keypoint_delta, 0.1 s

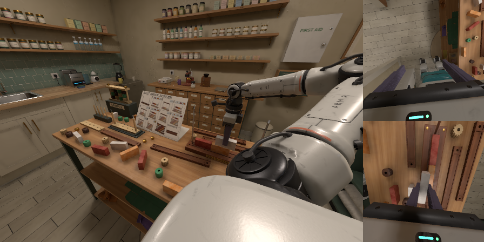R 226 386 492, 0 100 -1, 50 1 87, 25. L -299 31 -33, 0 100 0, 46 0 89, 128. Base. Head -63 29. Camera 523, 0 48 88, 100 0 0

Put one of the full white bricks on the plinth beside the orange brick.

R521497516515500521489500479 L500500500500500500500500500 B500500500
